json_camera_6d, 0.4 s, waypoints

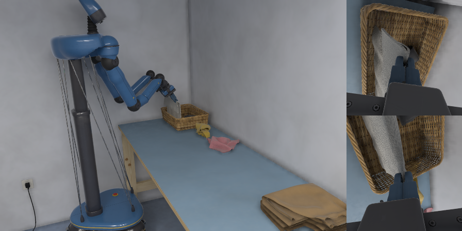R 18 -120 2428, 54 73 41, 76 -64 14, 4. L -71 -178 2647, 54 74 41, 76 -63 13, 5. Base. Camera 788, -5 -96 -28
{"right": {"position": [0.018, -0.120, 2.428], "rotation": [-0.361, -0.239, 0.902, 0.759, -0.637, 0.135], "gripper": 0.004}, "left": {"position": [-0.071, -0.178, 2.647], "rotation": [-0.357, -0.242, 0.902, 0.763, -0.633, 0.132], "gripper": 0.005}, "base": [0.000, 0.000, 0.000]}

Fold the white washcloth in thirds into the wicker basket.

{"right": {"position": [0.010, -0.109, 2.427], "rotation": [-0.361, -0.236, 0.902, 0.792, -0.589, 0.163], "gripper": 0.000}, "left": {"position": [-0.078, -0.167, 2.647], "rotation": [-0.363, -0.240, 0.900, 0.790, -0.591, 0.161], "gripper": 0.007}, "base": [0.000, 0.000, 0.000]}
